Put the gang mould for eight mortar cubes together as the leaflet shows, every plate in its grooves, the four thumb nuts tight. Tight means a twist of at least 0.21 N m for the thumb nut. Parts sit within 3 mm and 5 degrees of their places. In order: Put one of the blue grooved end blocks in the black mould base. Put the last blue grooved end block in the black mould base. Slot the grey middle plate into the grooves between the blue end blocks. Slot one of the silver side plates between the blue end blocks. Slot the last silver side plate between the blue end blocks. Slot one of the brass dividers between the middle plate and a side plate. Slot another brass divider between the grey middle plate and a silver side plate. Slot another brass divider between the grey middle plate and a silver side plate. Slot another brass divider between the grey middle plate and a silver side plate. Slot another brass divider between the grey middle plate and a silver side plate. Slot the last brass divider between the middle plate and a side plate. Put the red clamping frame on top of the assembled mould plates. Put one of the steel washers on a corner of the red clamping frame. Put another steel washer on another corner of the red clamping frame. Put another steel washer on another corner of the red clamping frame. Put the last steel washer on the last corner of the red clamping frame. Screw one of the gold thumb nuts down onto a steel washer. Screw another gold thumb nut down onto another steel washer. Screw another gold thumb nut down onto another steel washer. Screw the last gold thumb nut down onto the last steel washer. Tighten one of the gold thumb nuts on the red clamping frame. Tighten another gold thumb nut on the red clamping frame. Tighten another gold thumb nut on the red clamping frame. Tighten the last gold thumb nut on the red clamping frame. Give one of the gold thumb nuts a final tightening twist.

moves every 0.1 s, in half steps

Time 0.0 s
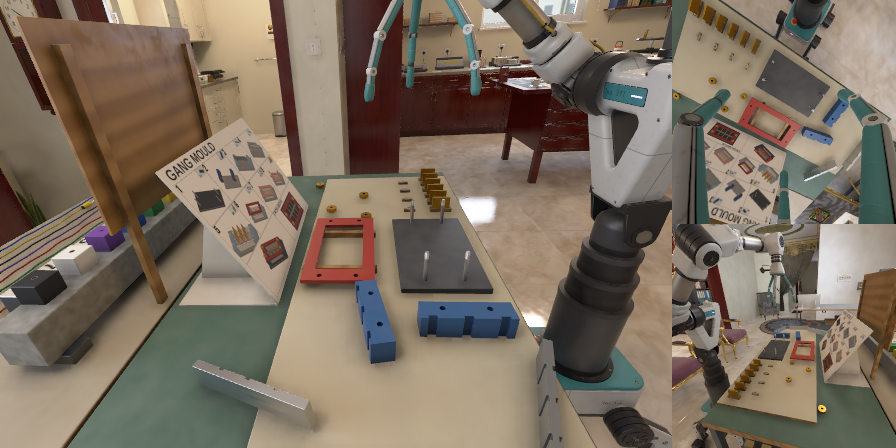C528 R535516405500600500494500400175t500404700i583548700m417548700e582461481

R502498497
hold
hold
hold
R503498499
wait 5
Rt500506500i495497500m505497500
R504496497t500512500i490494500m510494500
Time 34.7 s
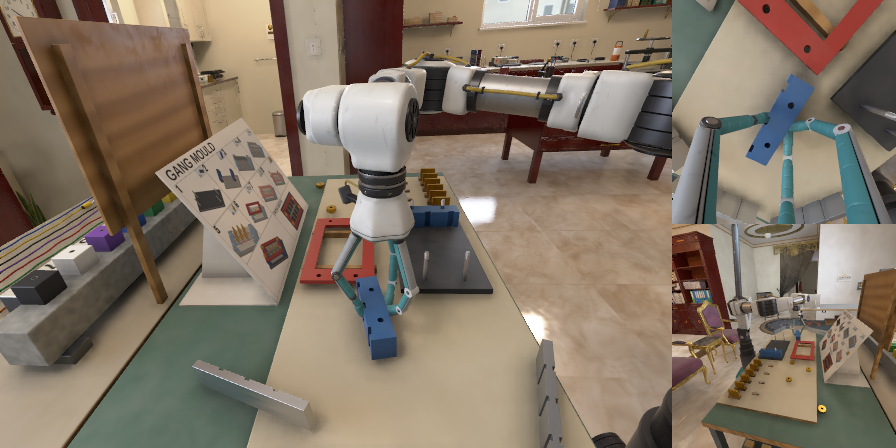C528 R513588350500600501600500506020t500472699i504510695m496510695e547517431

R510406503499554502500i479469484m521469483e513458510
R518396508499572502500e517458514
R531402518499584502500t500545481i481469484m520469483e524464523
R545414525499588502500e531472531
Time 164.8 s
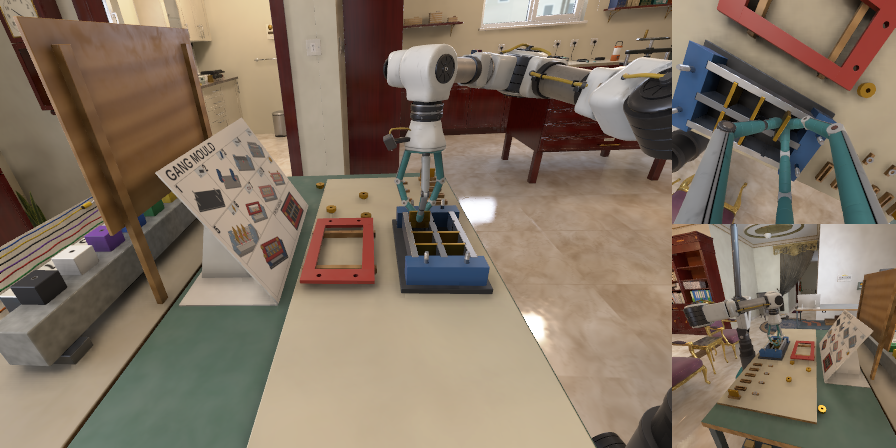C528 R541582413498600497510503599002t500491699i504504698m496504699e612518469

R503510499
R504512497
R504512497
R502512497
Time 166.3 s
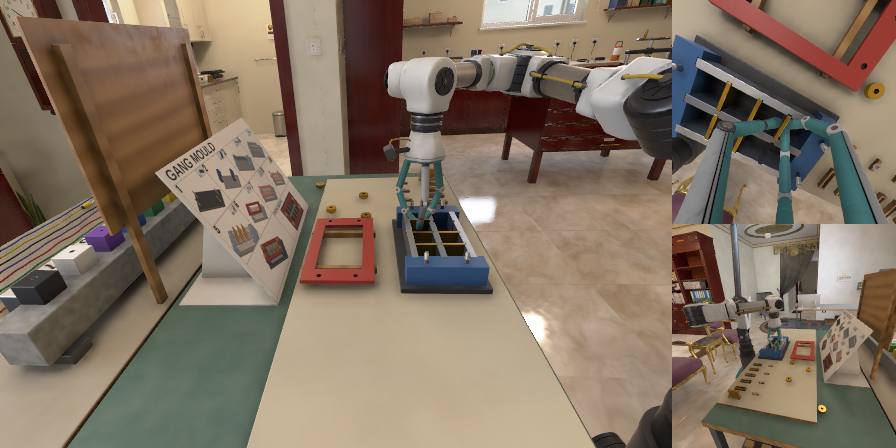C528 R541587413498600497510503599002t500490699i504504698m496504699e613517469

Ri501500500m499500500
Rt500499500i502501500m499501500
Rt500499500m499501499
hold
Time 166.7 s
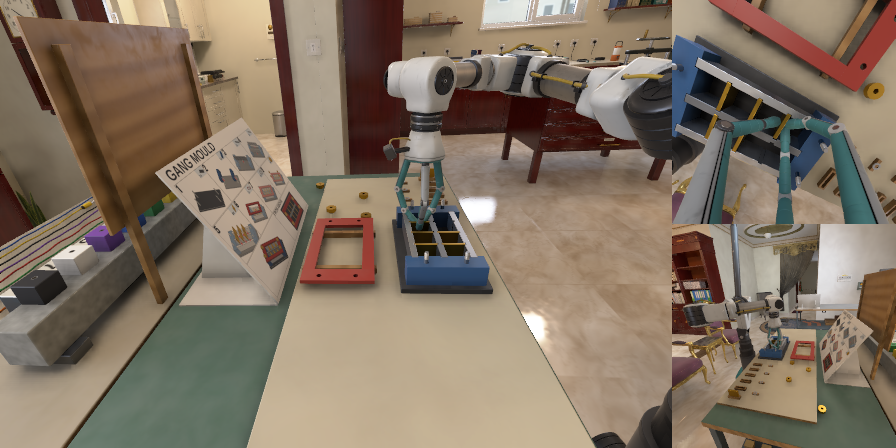C528 R541586413498600497510503599006t500487699i505505698m494505699e613517469

hold
Ri502501500
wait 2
R503476499t500496499i508503501m493503500
R503454502t500495500i511504502m491504501
R509440521t500497500i510503502m491503501e522488501
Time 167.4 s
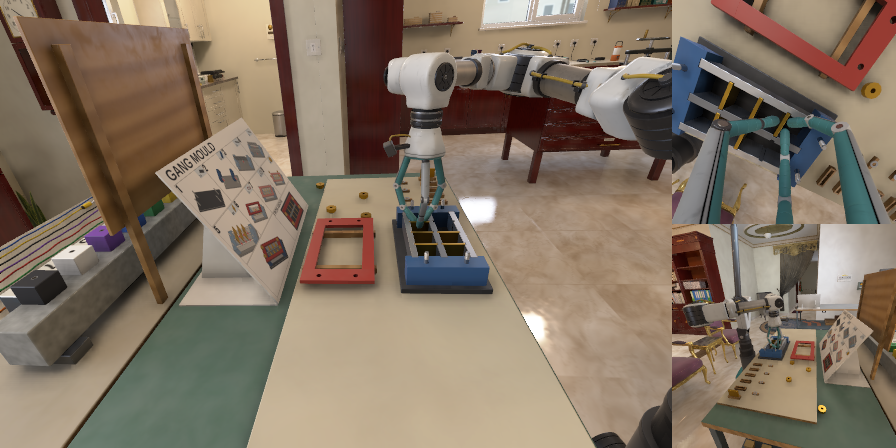C528 R541584413498600497510504599017t500484699i511508698m489508699e613517469

R516440546t500500501i504501502m496501501e546470500
R527452579501500498500i499499500m500499500e581446499
R534464606e600436494
R539478623
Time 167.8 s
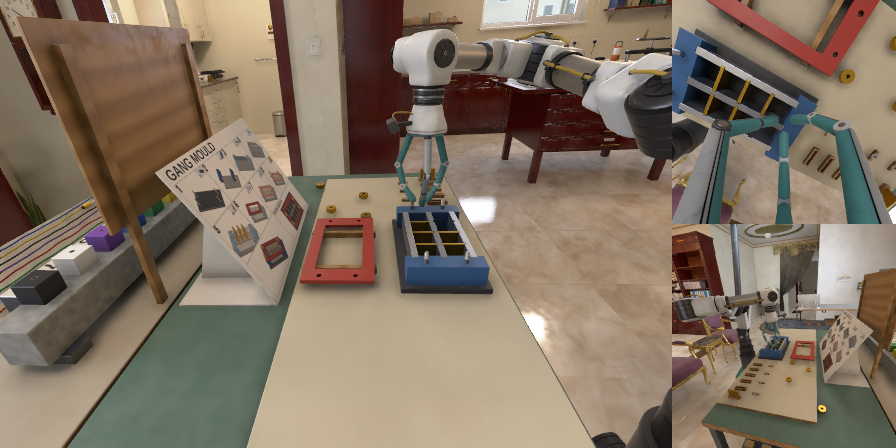C528 R544575424499600497510503599021t500484700i515508700m486508699e623510469

R541486631
R541494635503498499500
R541496635
R541496635
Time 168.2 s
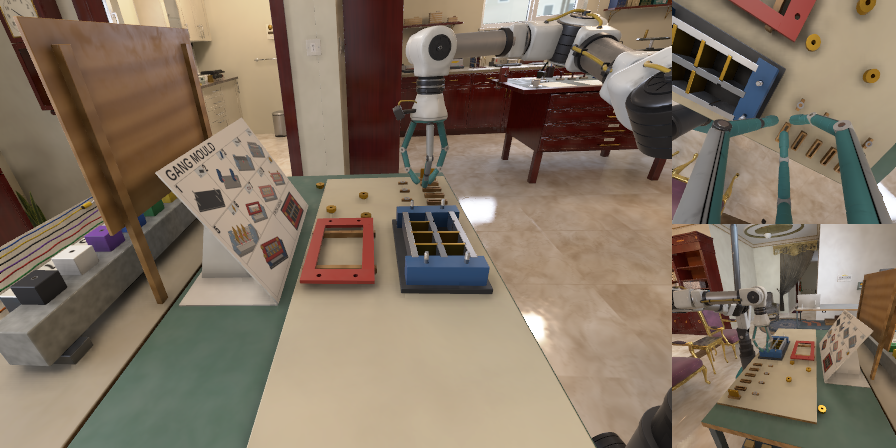C528 R551574447499600497509503600020t500484700i514508699m486508699e639502466

R542496634e556488486
R542496634503500499500e543496489
R542498634e532500493
R541500635504500500500e522500494
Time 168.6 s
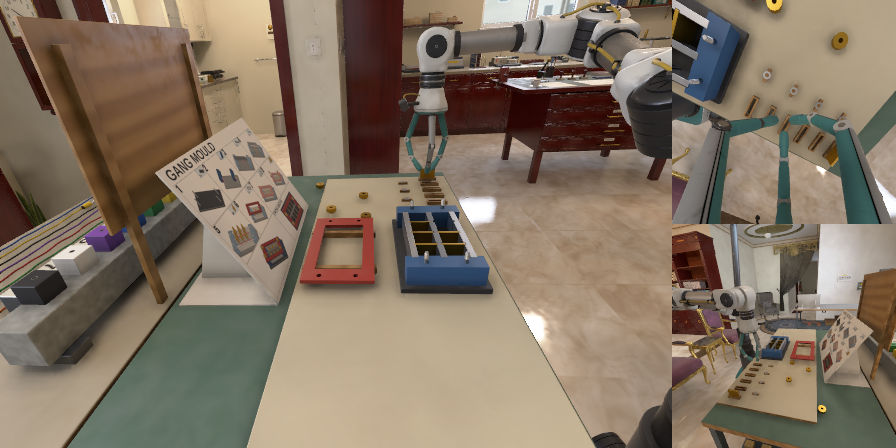C528 R558574470500600498509503600020t500484700i514508699m486508699e648500463

R542500634e513504498
R541506631
R540514625503500499500
R535526609
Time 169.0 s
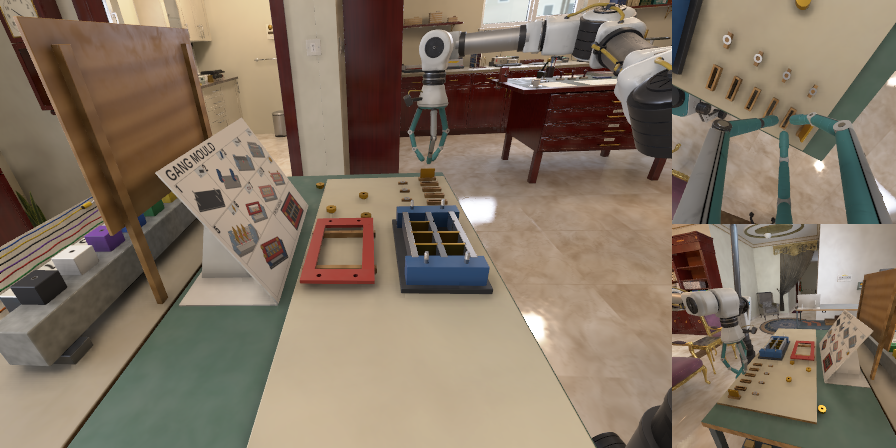C528 R565575493499600498509502600020t500484700i514508699m486508699e650500463

R528534589
R520540559
R514538533
R507526513
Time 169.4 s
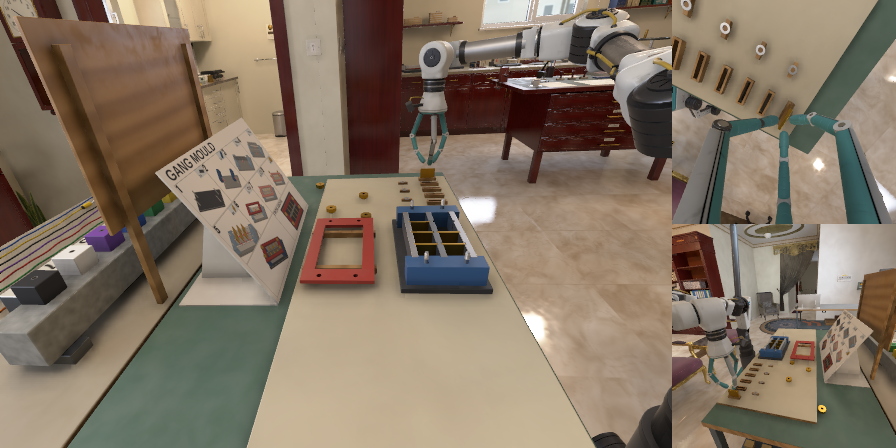C528 R569581505500600498509502600020t500484700i514508699m486508699e649502464

hold
R501502498503500499500
R502498497
hold
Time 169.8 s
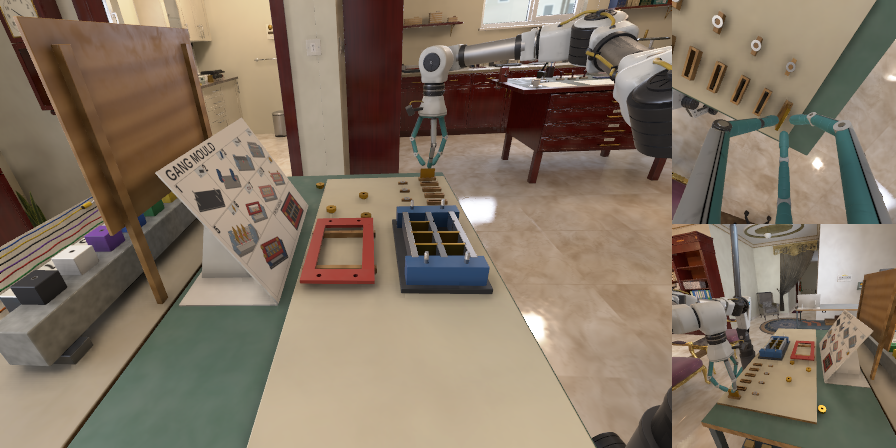C528 R569584506500600500509500600020t500484700i514508699m486508699e649502464

hold
hold
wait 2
R499510497
R496522495
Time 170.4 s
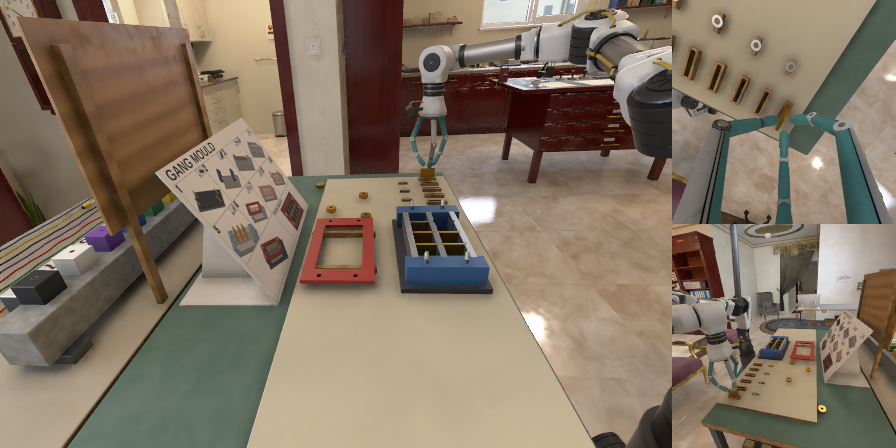C528 R569584506500600500509500600020t500484700i514508699m486508699e649502464

R496532495
R497532496
R502522497501500503500
hold
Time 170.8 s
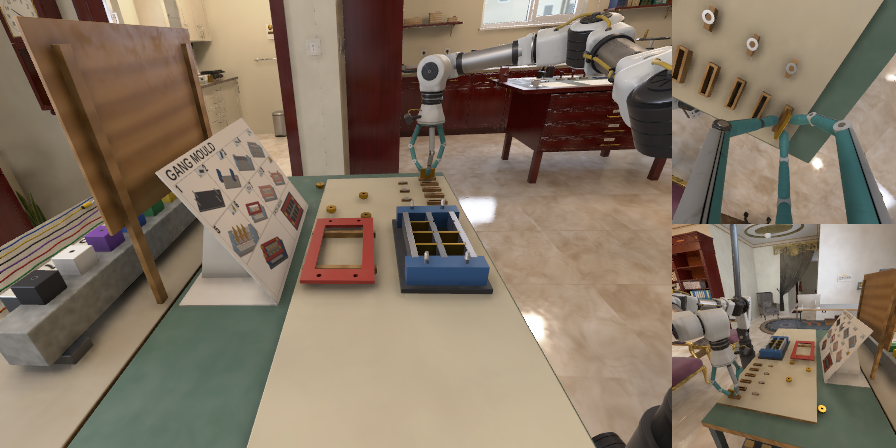C528 R568590505500600500509500600020t500484700i514508699m486508699e648503464

hold
hold
hold
R501498498t500506500i496498500m504498500
R501500498501498498500
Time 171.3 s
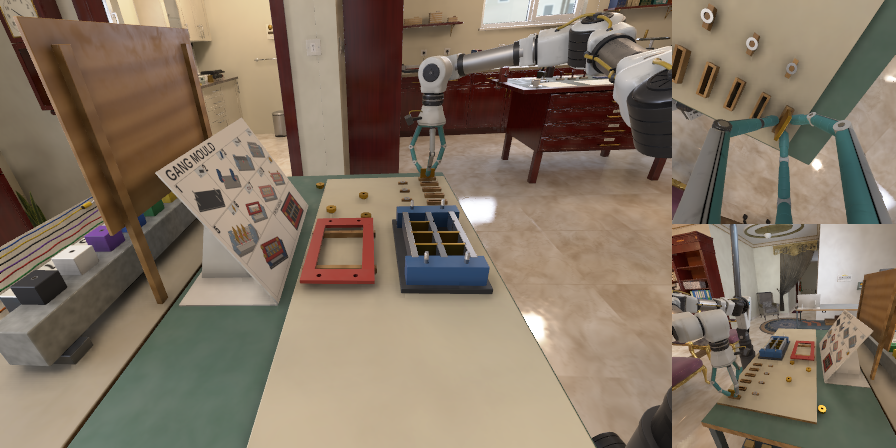C528 R568590505499600500509500600018t500485700i514508699m487508699e648503464

Rt500506500i496498500m504498500
Rt500506500i496498500m504497500
R503498499500500500500t500501500i496497500m504497500
Ri496497500m499500500
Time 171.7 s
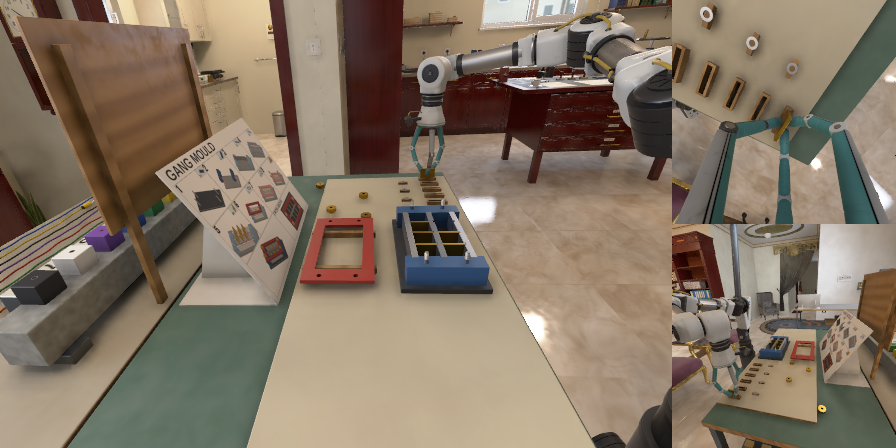C528 R568591505500600500508500600009t500490700i510507700m491506700e648503464

Rt500500499i495496500
Ri495496500
Rt500502499i498498499m501499500
Rt500509497i492494496m509494497
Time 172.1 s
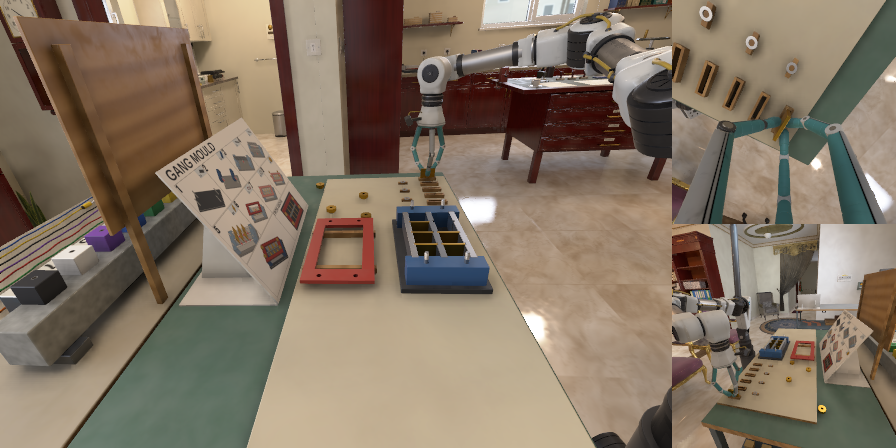C528 R568591506500600500508500600008t500489700i506505701m490506700e648504464

Rt500515495i485490492m516490493
R502496497t500519493i480486490m519488491
Ri482486490m516489492e493514505
hold
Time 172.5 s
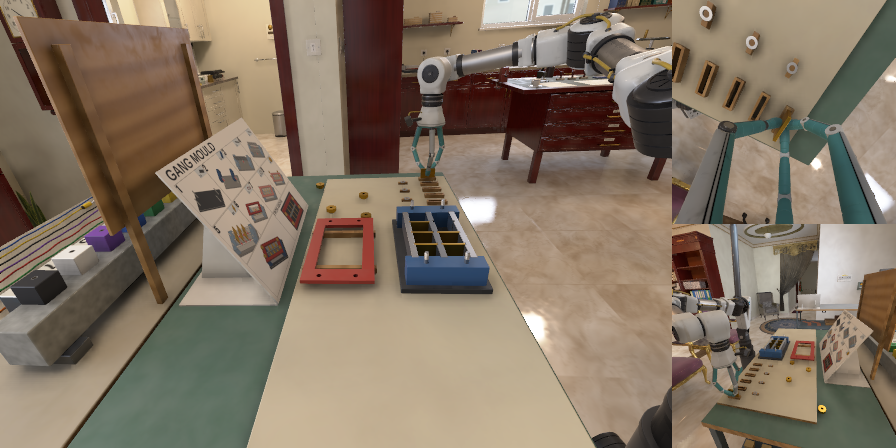C528 R568591505500600500508500600002t500491699i503505699m494505698e648504464

Ri483485490
Ri484485491
hold
hold
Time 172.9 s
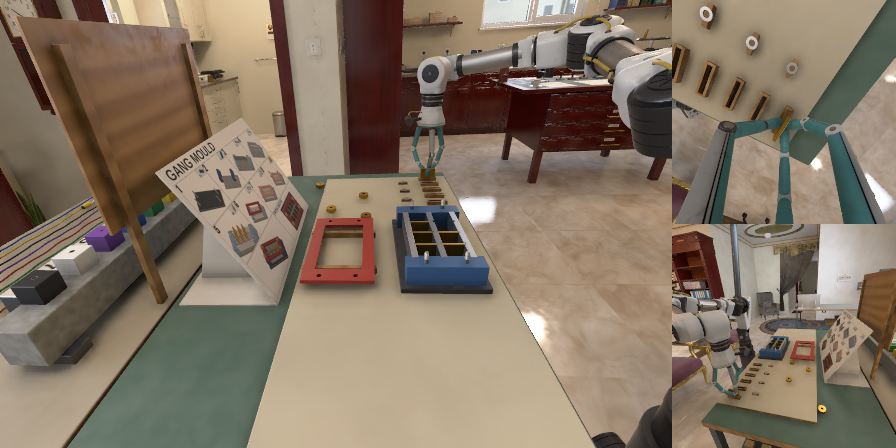C528 R568591505500600500508500600002t500491699i503504699m494504698e648505464

R501482498
R502464497
R501438494
R502418485i485484491m516488492
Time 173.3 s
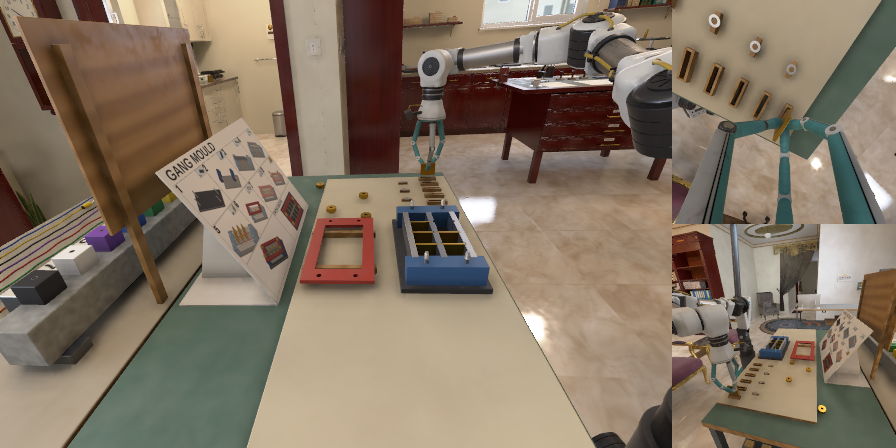C528 R568585505500600500508500600002t500491699i503504699m494504698e648503464

R498406462
R493406434497500501500
R488422406e511484492
R486442387e513490493
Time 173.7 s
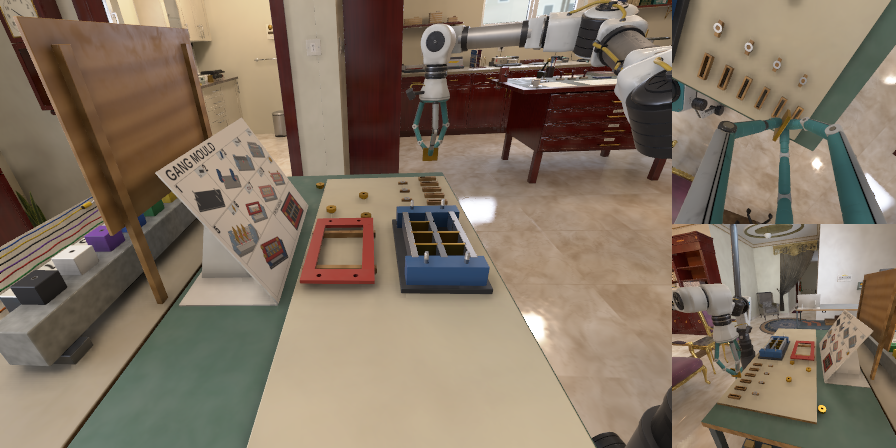C528 R566570494500600500509500600002t500491699i503504699m495504698e651499462

R484464374t500518493i486483491m515488493
R485478368
R484488365
R482494364497498501500
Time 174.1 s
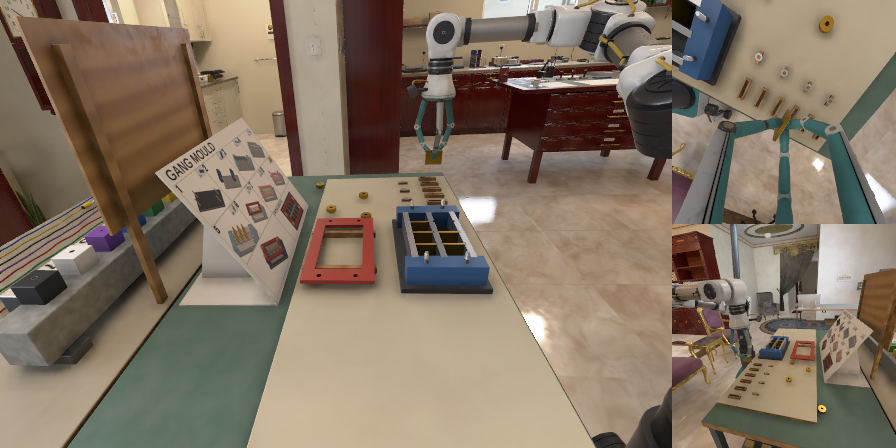C528 R563567475500600500508500600002t500491699i503504699m495504698e653497461

R482496364
R482496364e479508509
R485496363497500501500e473512512
R484498365
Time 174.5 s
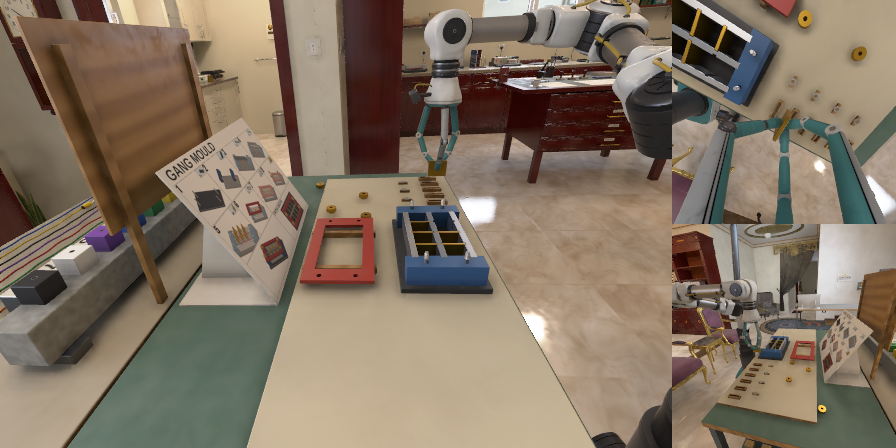C528 R560567453499600499508501600002t500491699i503504699m495504698e649497462

R484498365497500501500
R484500365t500519492i486482491m514489493
R485504368497498501500
R485508375
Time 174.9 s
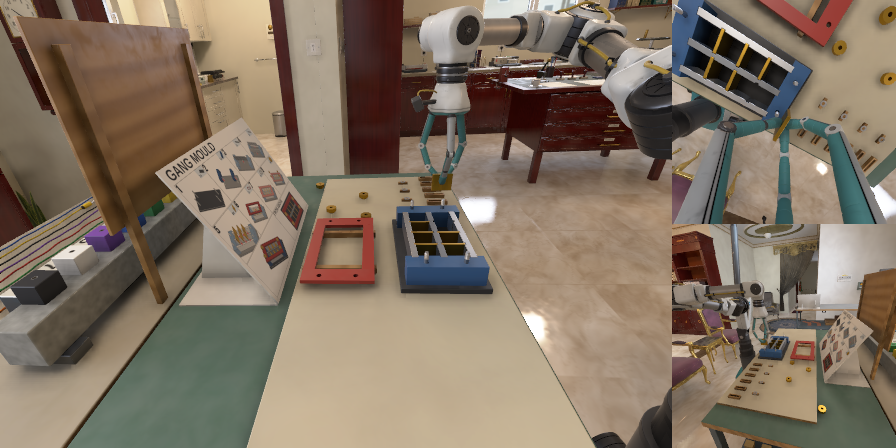C528 R556568427499600499507501600002t500491699i503504699m495504698e639499465

R486516389
R490522407497500501500
R495528435i487482491m513489493
R497528460
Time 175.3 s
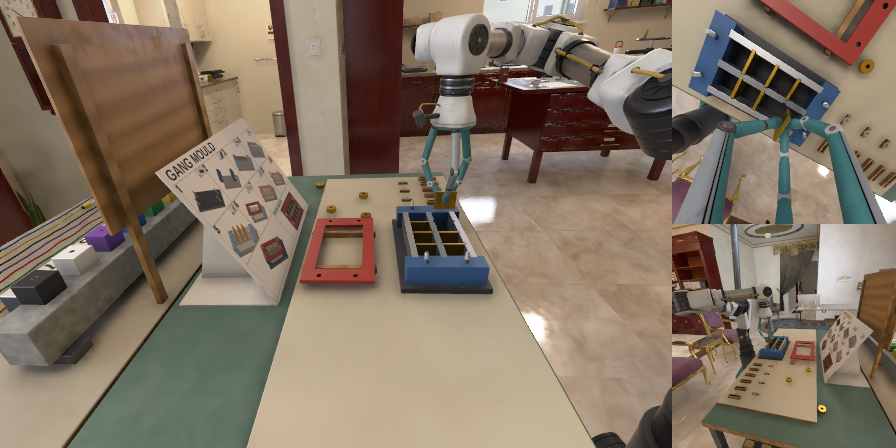C528 R554572413499600498507502600002t500490699i503504699m495504698e626505468

R500522479
R500510491t500518493i481488490m517489491
hold
hold
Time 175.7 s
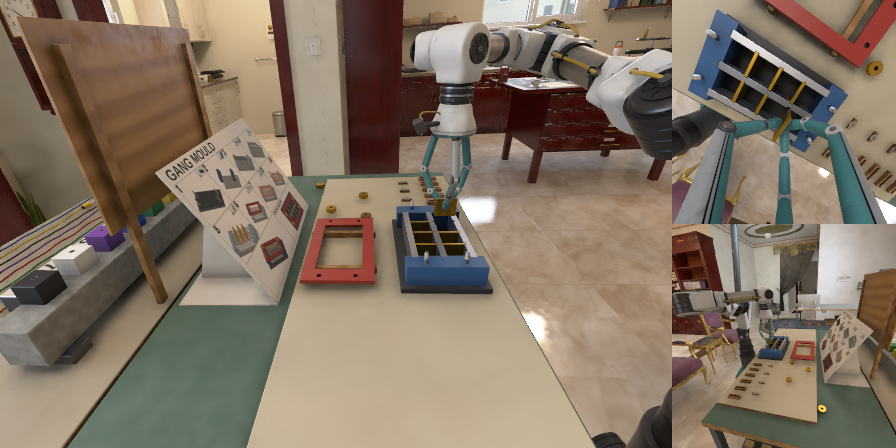C528 R554575412499600498507503600002t500491699i503504699m495504698e625506468

hold
Ri483486490
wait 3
R502498497
R502502497
R502506497
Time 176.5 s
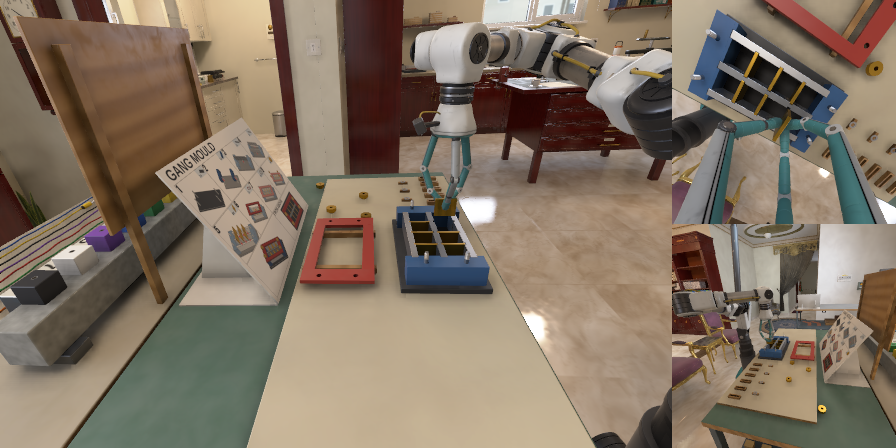C528 R554575412499600497507503600002t500491699i503504699m495504698e625506468

R500508496
R502510497
R502510497
R502508497
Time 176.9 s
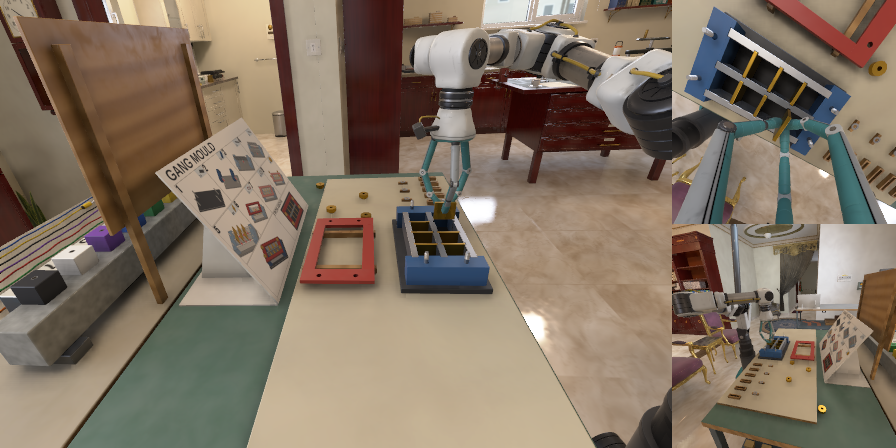C528 R554577412499600498507503600002t500491699i503504699m495504698e625506468

hold
R501500498
R500500500
R501500498
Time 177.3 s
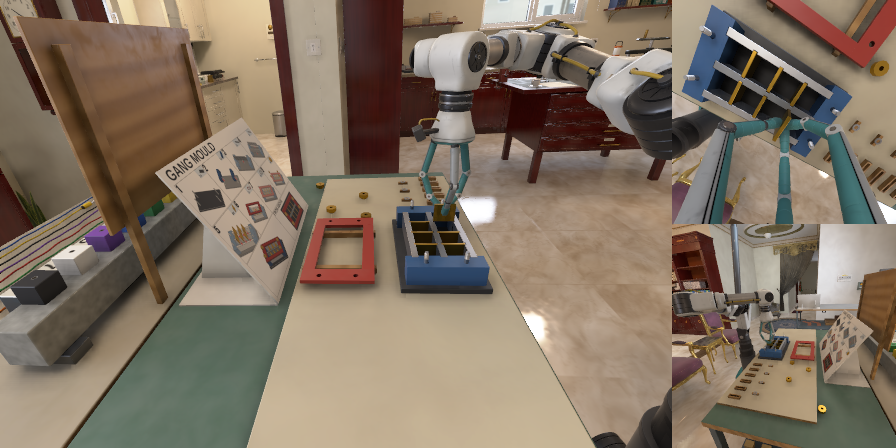C528 R553578412499600497507503600002t500491699i503504699m495504698e625506468

R503500495
R506498494
R505498498
R503498499
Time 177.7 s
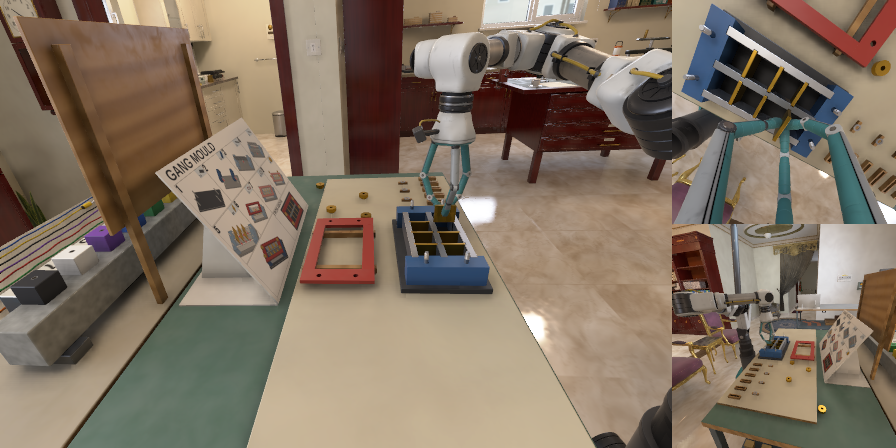C528 R554578411499600497507503600002t500491699i503504699m495504698e625506468

R499498497i483485491
R497500496
R500502496
R504504497
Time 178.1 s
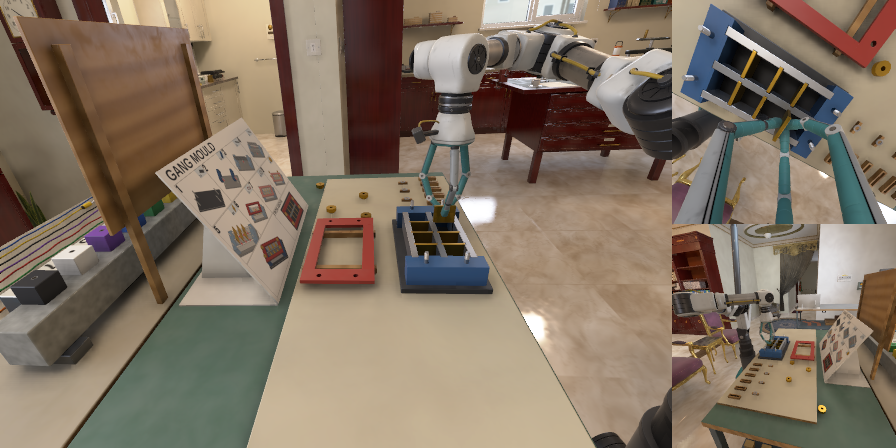C528 R553578411499600497507503600002t500491699i503504699m495504698e624506468

R503508499
R501512498
R501512498
R502512497
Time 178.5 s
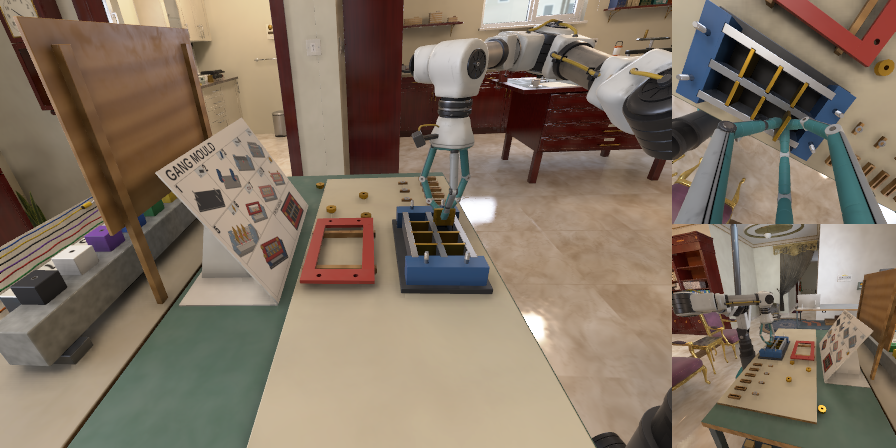C528 R554581412499600497507503600002t500491699i503504699m495504698e625506468

R502510497
R502512497
R501510498
R501510498
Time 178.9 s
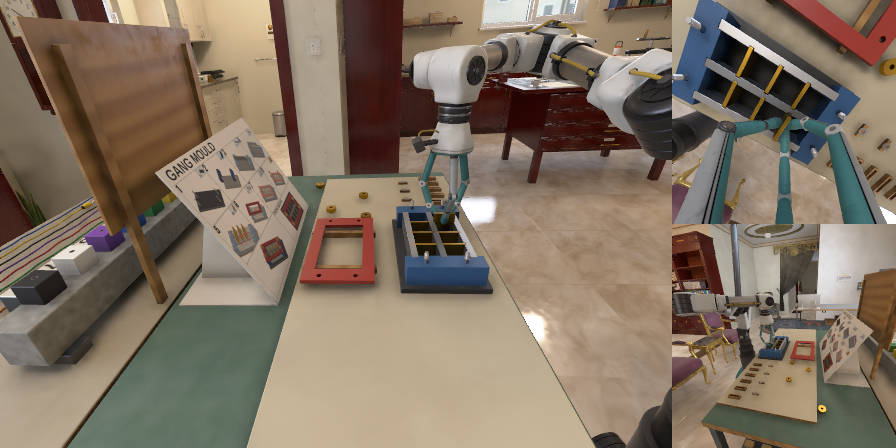C528 R554583411499600497507503600002t500491699i503504699m495504698e624506468

R501510498
R502512497i484484490m517489492
R502510497
R502508497
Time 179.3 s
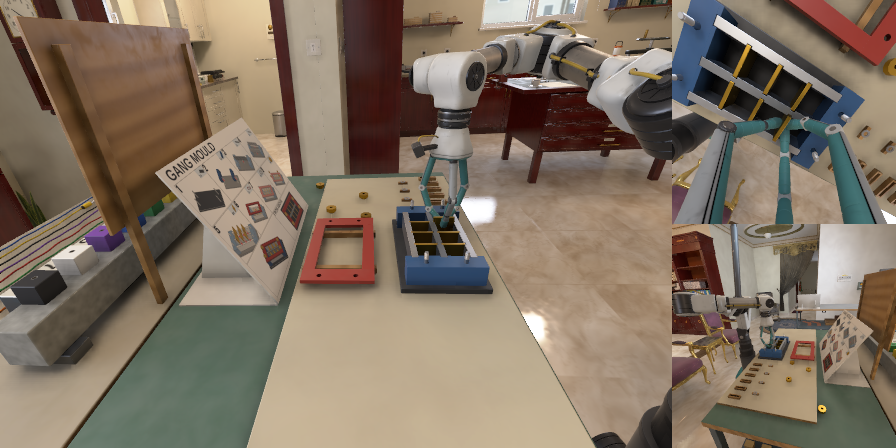C528 R554585412499600497507503600001t500491699i503504699m495504698e624506468

R502504497
R502502497
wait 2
Rt500509497i492492496m509494496
R501496498t500499500i500500501m501500500
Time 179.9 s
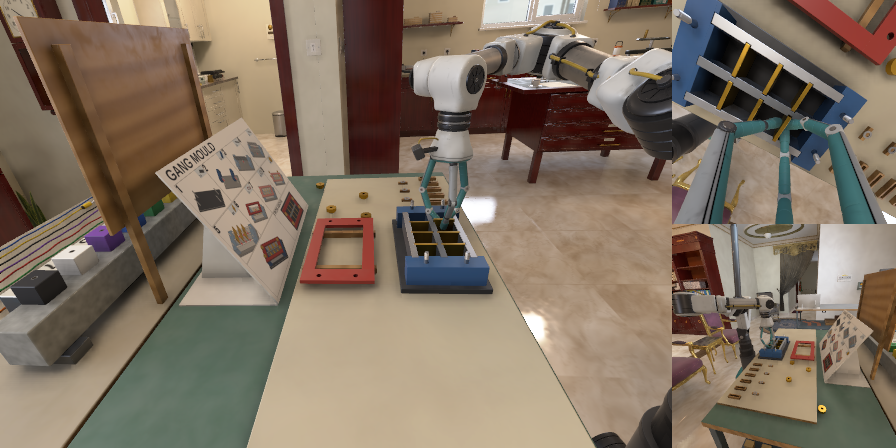C528 R554586411499600498507503600002t500491699i503504699m495504698e624506468

Ri501500500m499500500
Rt500499500i502500500m499500500
Rt500499499i502501499m498501499
Rt500499500m499500500
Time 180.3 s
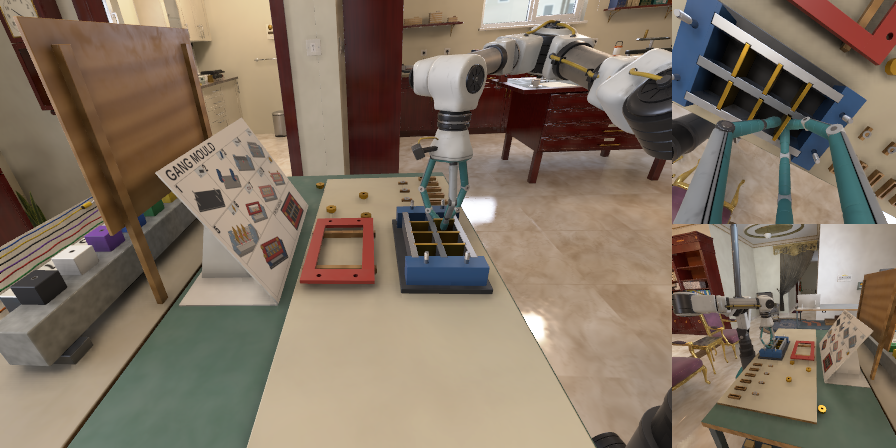C528 R554586412499600498507503600006t500488699i504505699m493505699e624506468

Rt500499500i502500500
hold
Rt500501500i503500501
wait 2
R502480497502496501500t500499500i505501501m497501500e506502501
R499460497502492501500t500493500i515506501m490505500e503506502
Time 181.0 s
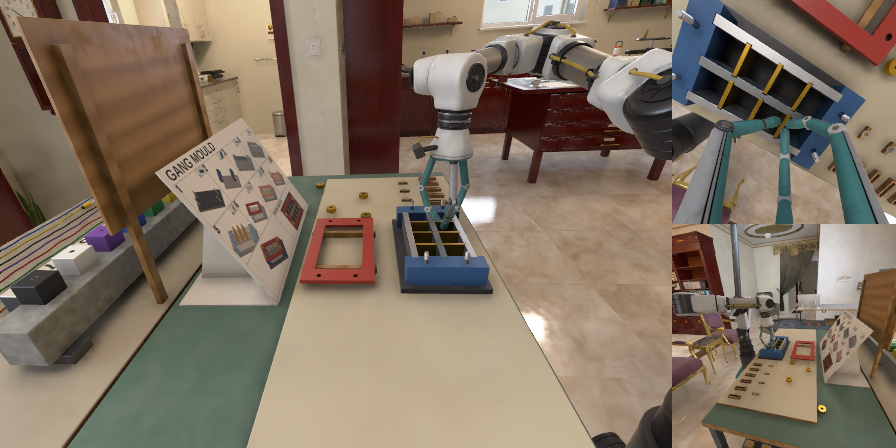C528 R554585412498600498506502600010t500487699i507506699m491506698e624506468

R486450492502478501500t500487500i522509501m485508501
R469452490502462501500t500484500i524511500m484508501
R443464484502440501500t500488500i510505500
R421472481502424501500t500494500i501501500m495503500
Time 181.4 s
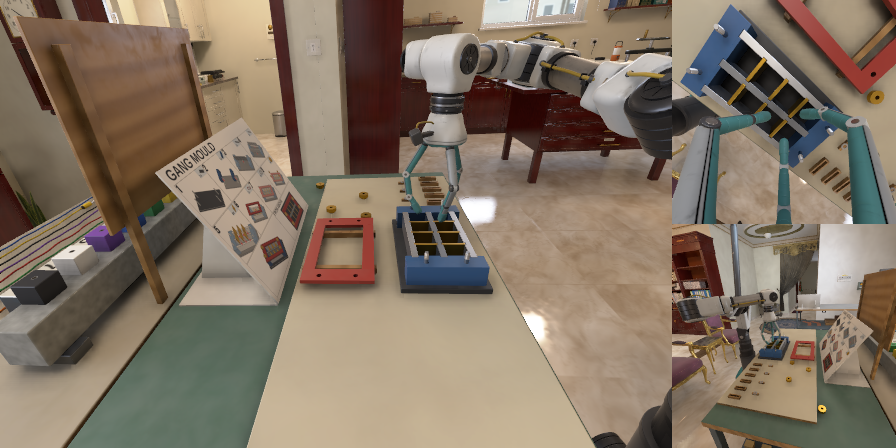C528 R547578410498600498482502598051t500469699i530517700m474515699e618512469

R404482479503412499500m498501500
R396488476504406500500
R395496475504404500500
R396502474503402502500e384572453
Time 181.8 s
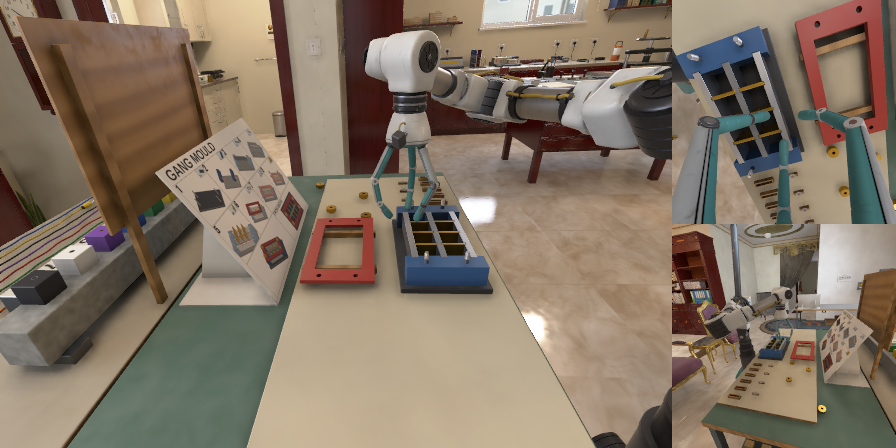C528 R530576407499600498434501575050t500469699i528516700m473515699e594532465

R400512474503404502500e408534460
R407524478503408502500e425514462
R423536482503418502500e448510473
R443544487503428502500
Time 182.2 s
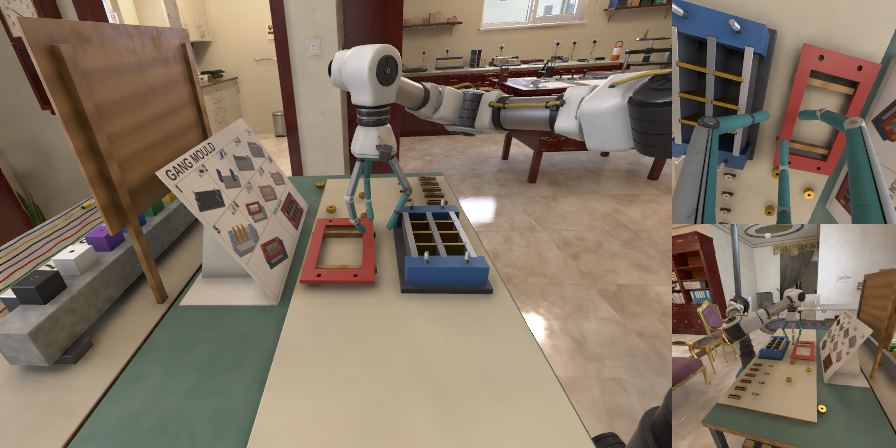C528 R514581404500600499405500532050t500469699i528516700m473515699e579537458

R466544490502444501500
R484538496502458501500
R496524495
hold
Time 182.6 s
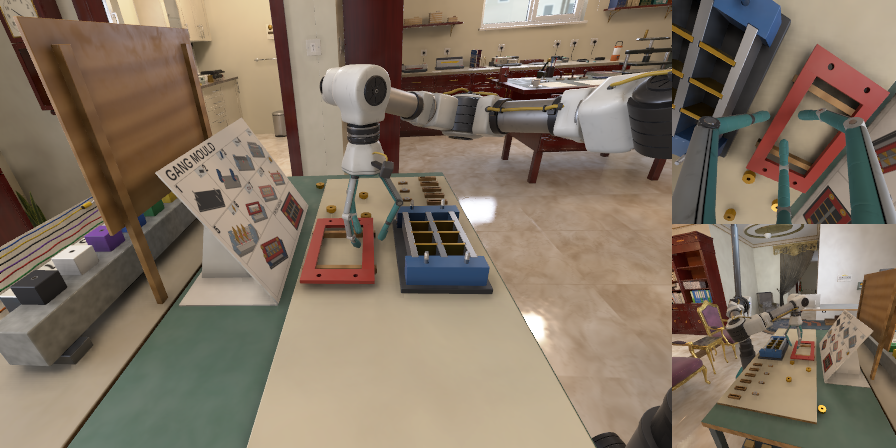C528 R511587403500600500400500510050t500469699i528516700m473515699e577539457

hold
hold
hold
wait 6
R500508500
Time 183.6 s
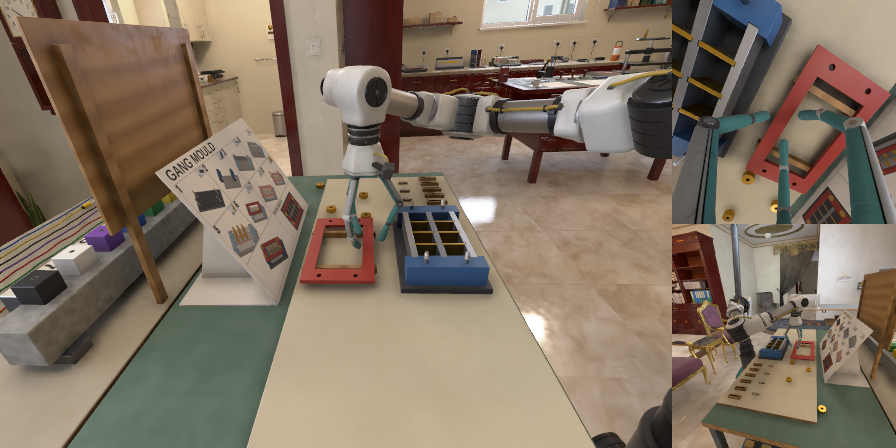C528 R511588403500600500400500509050t500469699i528516700m473515699e577539457

R500518500
R500526500
R501524498
hold
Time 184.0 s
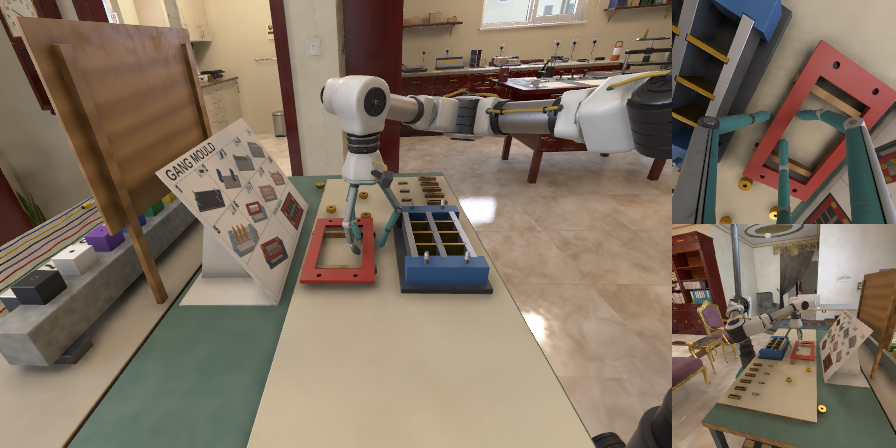C528 R510591403500600500400500509050t500469699i528516700m473515699e578540457

R503506499
hold
R501498498
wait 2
R502498497t500505500i495497500m505497500
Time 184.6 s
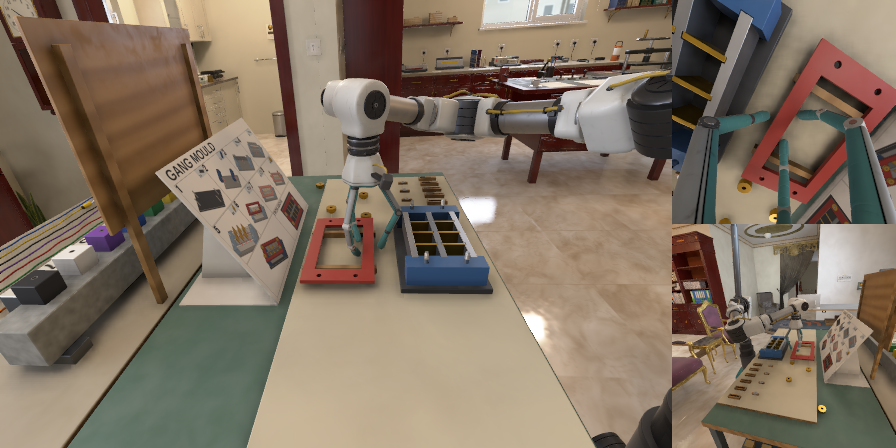C528 R510592403500600500400500509050t500469699i528516700m473515699e578540457

R502500497497500501500t500511500i490494500m510495500
Rt500512500i489494500m510494500
Rt500512500i489494500m510494500
Rt500499500i500500499m510494500
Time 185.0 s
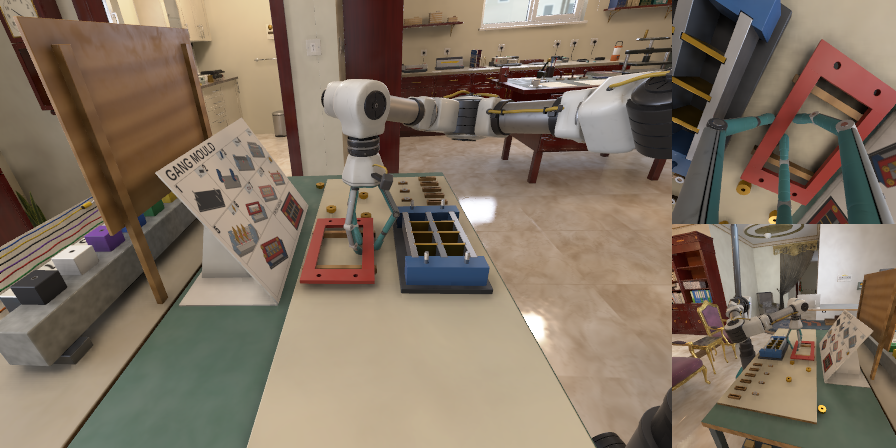C528 R510593403500600499400500509031t500477700i518511700m482511700e579540457

Rt500509497i491493497m508494497
Rt500526490i473482487m524483487
Rt500541482i457473476m538474476
Rt500546478i462471474m537471474
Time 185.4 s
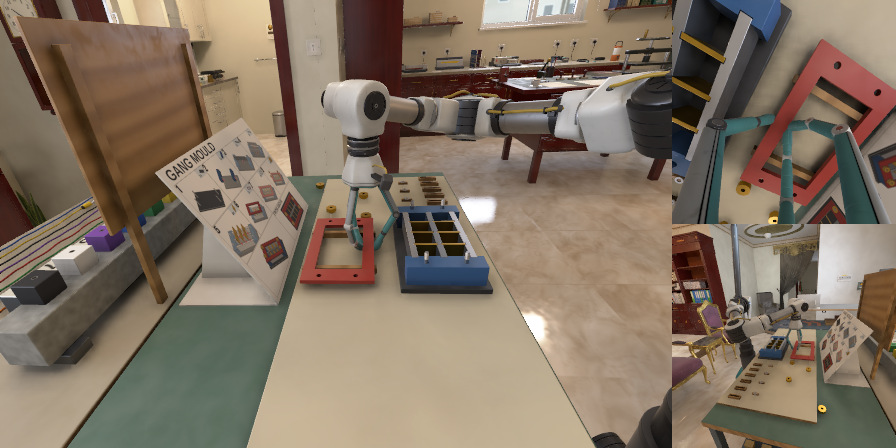C528 R510593403500600499400500509015t500479699i504509696m495509696e579541457

Ri471470478m531470478
Rt500541481i472468478m530468478
Ri473467479m529468478
hold
Rt500543481i474467479m527468479
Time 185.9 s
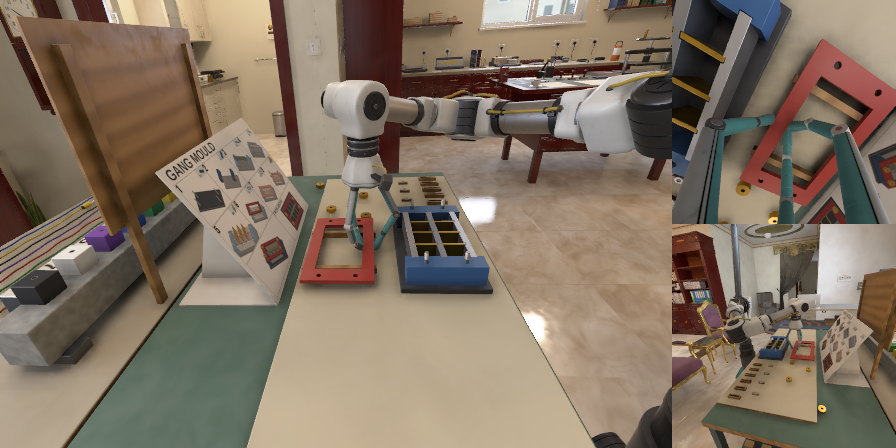C528 R510593403500600499400500509014t500479698i503508696m496508696e579541457

R504494497
Ri475467480m526468480
Ri476467480m525467480
R503494499i477466480
Rt500544480i478466481m524467481
hold
Ri479466482m522467481
R502486497
R502472497i481466483m521467482
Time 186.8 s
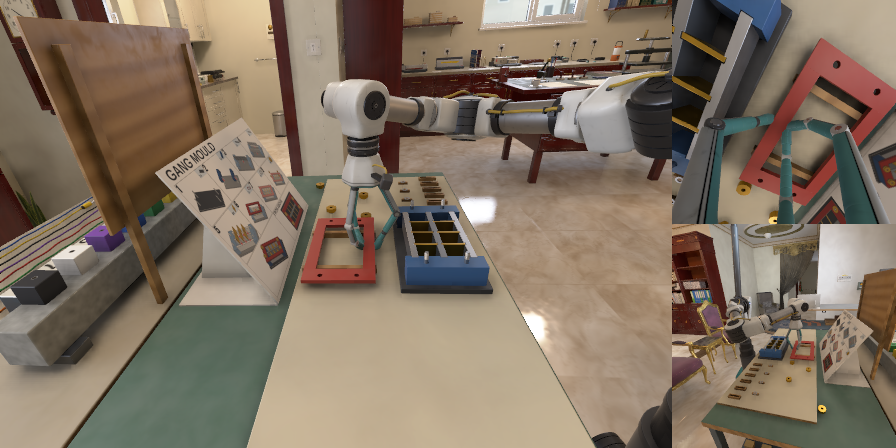C528 R510593403500600499400500509014t500477699i504507696m495507696e579540457

R502448497i482466483m520466483
R502424497
R504404497t500544481i464474474m536475475e484468496
R504396497e484454496
